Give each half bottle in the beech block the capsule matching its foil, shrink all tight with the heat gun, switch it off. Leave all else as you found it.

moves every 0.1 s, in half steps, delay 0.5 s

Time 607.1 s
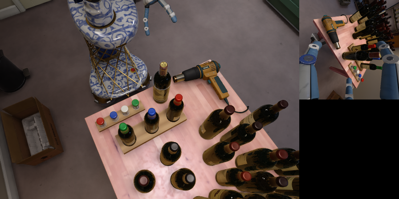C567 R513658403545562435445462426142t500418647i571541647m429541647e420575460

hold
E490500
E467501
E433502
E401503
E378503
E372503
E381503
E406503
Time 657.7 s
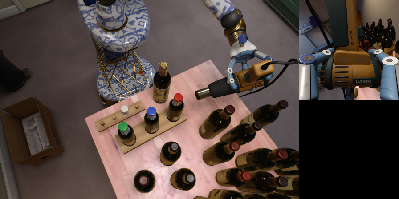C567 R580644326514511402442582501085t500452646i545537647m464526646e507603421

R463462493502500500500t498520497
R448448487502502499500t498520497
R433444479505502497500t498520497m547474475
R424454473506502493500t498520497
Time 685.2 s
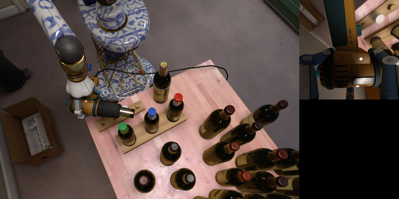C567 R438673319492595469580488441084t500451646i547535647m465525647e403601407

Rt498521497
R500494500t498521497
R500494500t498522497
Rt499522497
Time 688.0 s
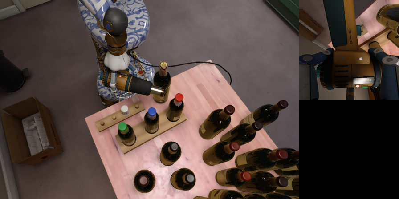C567 R467673344489595471573488433084t500451646i547534647m465525647e417588414

R499494498t499522497
R499494498t499522497
R499496498500498498500t499522497
R498496493t499522497
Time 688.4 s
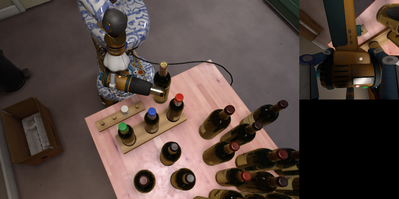C567 R466673344489595471573488433084t500451646i547535647m465525647e417588414

R496496484500496498500t499522497
R494496482500496500500t499522497
Rt499522497
Rt499522497
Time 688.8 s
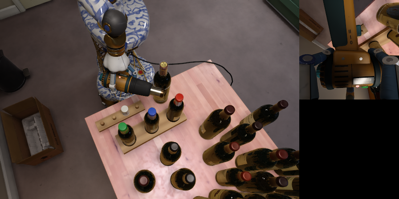C567 R466673343489595471573488433084t500451646i547535647m465525647e417588414

Rt499522497
Rt499522497
R499496498500498498500t499522497
R498496491t499522497
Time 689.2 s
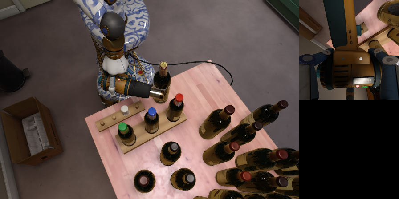C567 R465673340490595471575488435084t500451646i547535647m465525647e416590412

R498496485t499522497
R497494487t499522497
R498494493t499522497
R499494498t499522497
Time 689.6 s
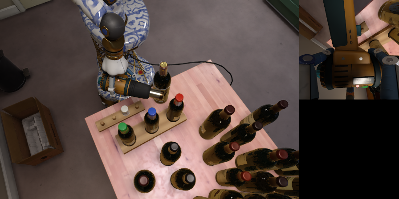C567 R465673340490595471575488435084t500451646i547535647m465525647e416590412

Rt499522497
R500496500t499522497
Rt499522497
R500494500t499522497
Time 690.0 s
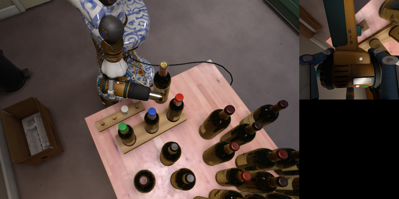C567 R465673338490595471576488436084t500451646i547535647m465525647e416591410

R500494500t499522497
Rt499522497
R500496500t499522497
Rt499522497
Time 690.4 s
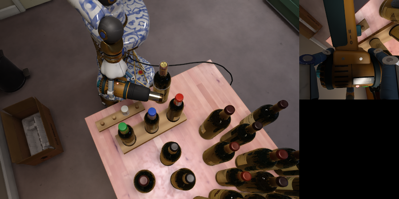C567 R465673337490595471576488436084t500451646i547535647m465525647e416591410

Rt499522497
R500494500t499522497
Rt499522497
R500496500t499522497
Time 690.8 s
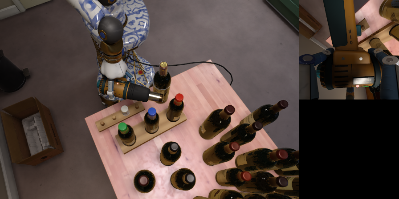C567 R465673337490595471576488436084t500451646i547535647m465525647e416591410

R500496500t499522497
Rt499522497
Rt499522497
R500494500t499522497
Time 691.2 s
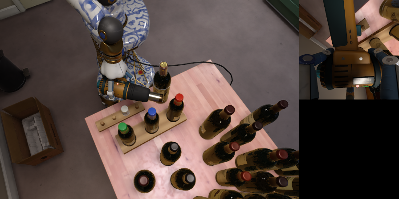C567 R464673336490595471576488436084t500451646i547535647m465525647e416591410

Rt499522497
R500496500t499522497
Rt499522497
Rt499522497
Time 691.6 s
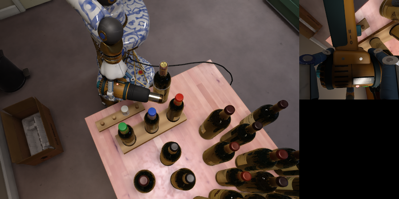C567 R464673336490595471576488436084t500451646i547535647m465525647e416591409

Rt499522497
Rt499522497
Rt499522497
R500490502t499522497
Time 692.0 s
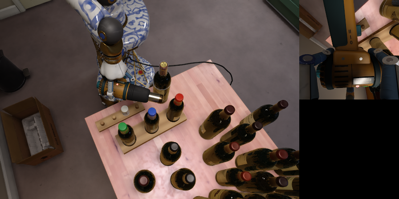C567 R464673336490595471576488436084t500451646i547535647m465525647e416591409

R502478507501502496500t499522497
R504458516502506492500t499522497m544471474e493494521
R506432526501512488500t499522497e487488536
R510414535502516484500t499522497m545471474e488482547
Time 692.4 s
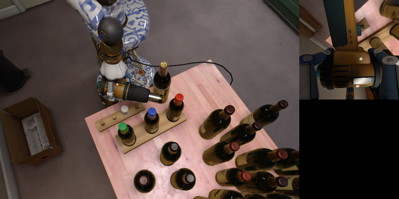C567 R464673336490595471576488436084t500451646i547535647m465525647e416591409

R521402547503518480500t499522497e493480552
R538406555503520480500t499522497e500480549
R555424561502520482500t499522497e513480540
R573442563502522484500t499522497m545472474e525478531
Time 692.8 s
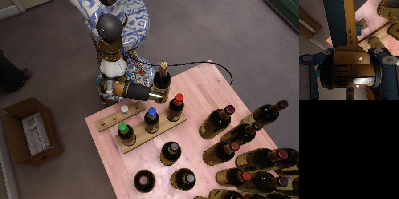C567 R465668338492595471574486434084t500451646i547535647m465525647e415590414

R585460566503522486500t499522497
R589474565505520487500t499522497
R593484564505520487500t499522497
R594494560507520489500t499522497
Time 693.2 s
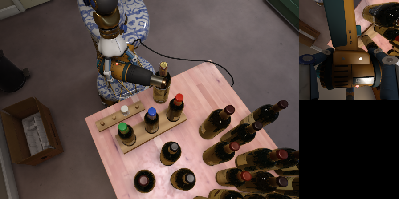C567 R470652347499596472563479426084t500450646i547535647m465525647e414586422

R595506557509520490500t499522497
R598518553511520488500t499522497
R595532548513520489500t499522497e600480535
R592540545515520491500t499522497m544472475e638482574
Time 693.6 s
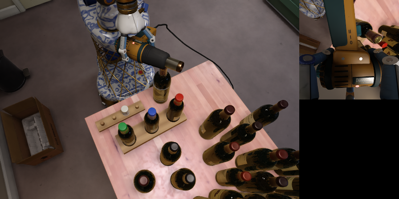C567 R487644360503596473549475416084t500450646i547535647m465525647e421581428

R593540542513522491500t499522497
R592540535509526488500t499522497
R592544529510530486500t499522496
R585544529512534486500t499522496m545473474
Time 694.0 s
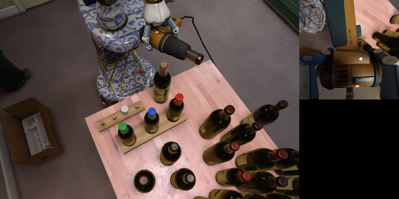C567 R507647372505597478534477409084t500450646i547535647m465525647e436577432

R577534529508538485500t499522497m545473475
R567524527505542487500t499522497m544473476e550524521
R558518523503544486500t499522497e542524521
R553514517503544488500t499522497e540524522
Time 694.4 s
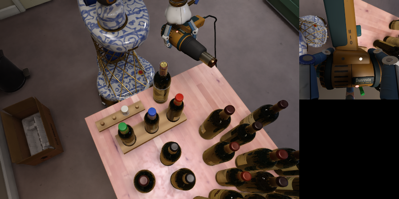C567 R529659382507599486513486402084t500450646i546535647m465525647e475578452

R548508516500544490500t499522497m544473475e535524523
R544506515500544490500t499522497e534524523
R540510512502544490500t498522497e535528523
R537514509502544492500t498522497e538530520
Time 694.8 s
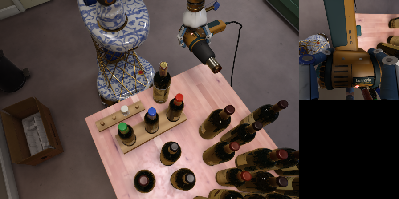C567 R543668387510599489487491401084t500451646i546535647m465525647e486583456

R533518506501544494500t498522497e539532516
R532522504501544494500t498522497e538534514
R529526499503544495500t498522497e537536507
R526528496503544495500t498522497e538538503
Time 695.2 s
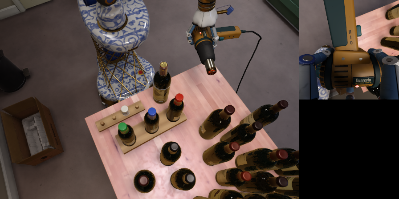C567 R553672391511599487455493411084t500451646i546535647m465525647e496589461

R522530493503544497500t498522497e537538501
R521532491503544497500t498522497e536540497
R517536488503544497500t498522497e534540494
R516536487503544497500t498522497m545474476e531540491
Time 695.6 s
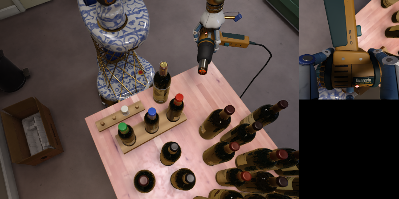C567 R561677392509598485428496431084t500451646i546535647m464525647e505597464

R515534489503544497500t498522497i461485491e529538491
R513530489503542497500t498522497e527538490
R513528489503544497500t498522497m545474475e523536489
R513526489501544496500t498522497e521534489
